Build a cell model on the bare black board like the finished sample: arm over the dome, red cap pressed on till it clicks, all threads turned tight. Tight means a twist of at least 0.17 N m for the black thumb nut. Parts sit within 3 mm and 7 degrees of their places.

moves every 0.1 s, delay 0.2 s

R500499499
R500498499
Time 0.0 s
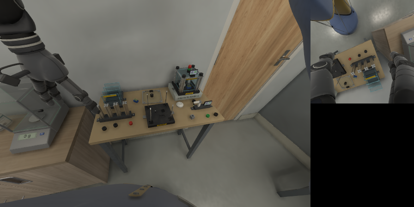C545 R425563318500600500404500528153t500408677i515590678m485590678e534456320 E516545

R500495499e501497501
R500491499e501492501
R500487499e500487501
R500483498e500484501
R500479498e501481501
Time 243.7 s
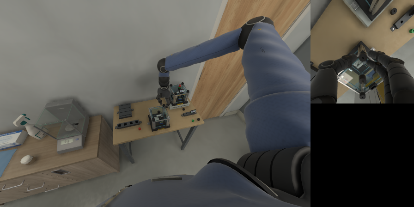C548 R516670405505600499592495461029t500474676i515524678m485524678e601530379 E486548

R500498498500449499500e494489500
R500498498500449499500
R499498497500450500500e498488498
R500499497500450500500
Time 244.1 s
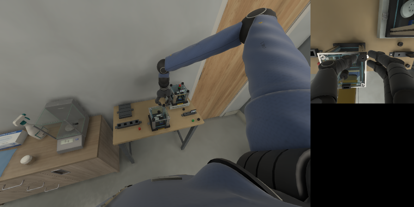C548 R516670405505600504593494535029t500474676i515524678m485524678e599524379 E486548

R500498498500452500500
R500498498500467500500
R500499498500486500500
R499499499500497500500
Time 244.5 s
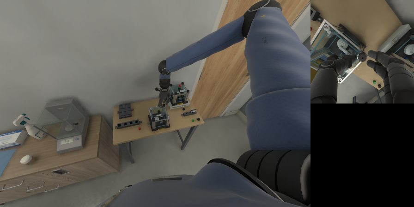C548 R516669405502600506549493587029t500474676i515524678m485524678e599519378 E486548

hold
Rt500502500i500498500m500498500
R499500498t500510500i500490500m500490500
R499502497t500504499i500496499m500497499e504509501
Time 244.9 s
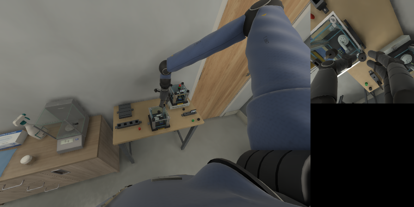C548 R516670405502600506543493590029t500474676i515524678m485524678e599519378 E486548

R499501497500501500500t500501500i500499500m500499500e504510501
R500500498500502500500t500501500i500498500m500499500
R499499498500502500500t500510497i500492498m500491498
R499498498500504500500t500519493i500485495m500484495
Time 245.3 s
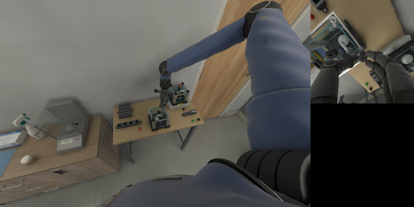C548 R516671405502600506544494589019t500478676i515520678m485520678e600522378 E486548

R498498499500518500500t500525488i500480492m500480492
R498498500500535500500t500524488
R498498500500546500500t500525488i500480491m500481492
R498498500500551500500e501513502
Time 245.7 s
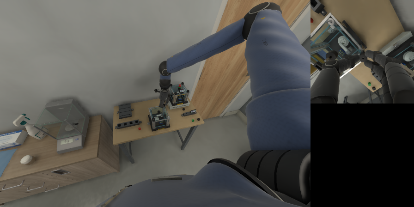C548 R516671404503600506560494580012t500482675i515516677m485516677e600524379 E486548

R498498501501552500500t500524489i500480492
R498498501501551500500i500481492
R498498501500551500500e505514501
R499498501500551500500
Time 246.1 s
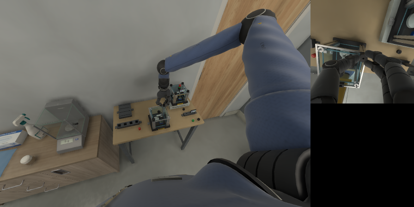C548 R516671405505600503598494519011t500482675i515516677m485516677e601529379 E486548

R499498501500551500500t500522490m500482493
R499498501500550500500e508514499
R499498501501551500500
R500498501501551500500
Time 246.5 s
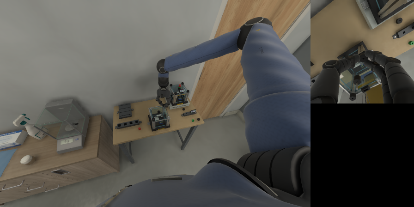C548 R516671406505600498585495447011t500483675i515516677m485516677e603535379 E486548

R500498500500551501500e514514495
R500498500500551501500t500520491i500482493m500483493
R500498500501551500500
R500498500501551500500e514514495
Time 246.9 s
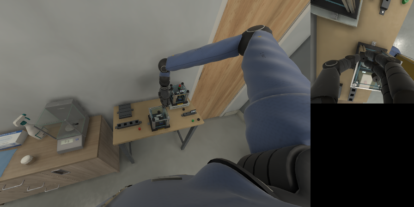C548 R516670406501600495526495404011t500483675i515517678m485516678e608540378 E486548

R500498499500550500500
R500498499500550500500t500519491m500484493
R500498499501549500500
R499498498501549501500
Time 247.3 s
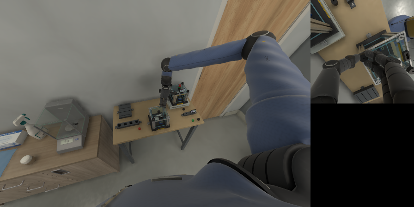C548 R517671406497600496454495411012t500483676i515517678m485516678e614546376 E486548

R499498498501549501500e512508494
R499498498500549500500
R499498498500549500500e507508497
R499498498501549500500
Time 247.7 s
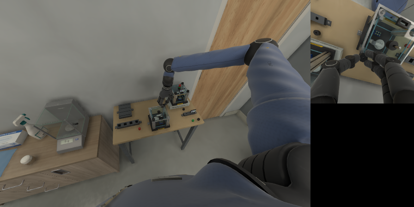C548 R517671406494600499407495463012t500482676i515517678m485516677e618550373 E486548

R499498498501547500500
R498498498500547501500e503508498
R498498498500547501500
R498498498501546500500
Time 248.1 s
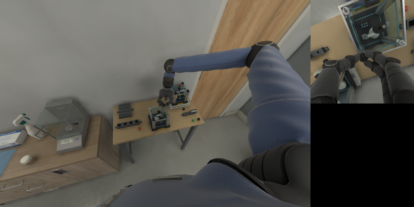C548 R517670405495600503406494533012t500482676i515516678m485516677e620553372 E486548

R498498498501546500500e498506501
R497498498501546500500t500521490m500485494
R497498498500538500500
R498498499500521500500
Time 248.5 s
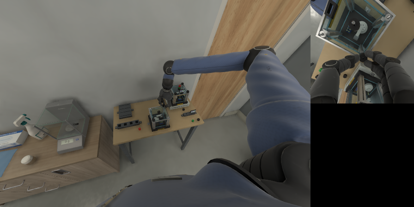C548 R517671405497600506447493585012t500482676i515516678m485515677e619556373 E486548

hold
hold
R499497499t500517493i500486494m500488495e501493500
R499496499500497500500t500507497i500495498m500495498e499487501
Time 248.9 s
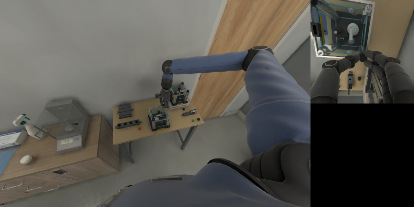C548 R517671404498600506472493596012t500482676i515516678m485516677e618557373 E486548

R499495500500483500500t500499500i500501500m500501500e499483501
R499495500500468500500t500498500i500502500m500502500e502487500
R499495500500459500500t500498500i500503500m500503500e504492499
R500496500500455500500t500498499i500504500m500504500e503494498
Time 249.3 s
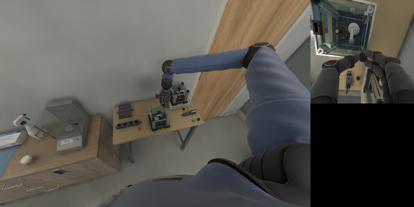C548 R517671405497600506457494590016t500479676i515517678m485517677e618551373 E486548

R500499500500454500500t500496499i500506500m500506500e502493499
R500500500500453500500t500496500
R499498500500452500500t500498500
R500499499500452500500t500500501m500502501e497492501
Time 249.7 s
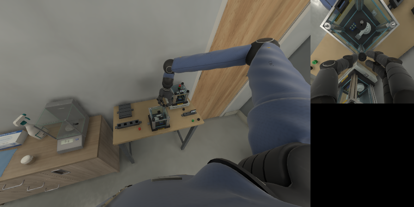C548 R516670405494600503411494545024t500475676i515522678m485522677e618548373 E486548

R499498499500452500500i500501500
R499498500501452500500
R499498500501452500500
R499499500500452499500e489489505
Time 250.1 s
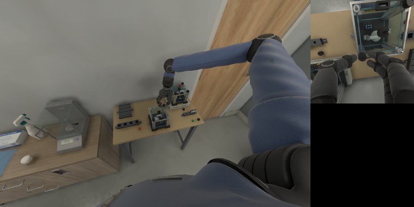C548 R517670405494600500403494476028t500474677i515524678m485525678e617544374 E486548

R498499499500451499500
R498498499500461499500
R499498499500481500500
hold
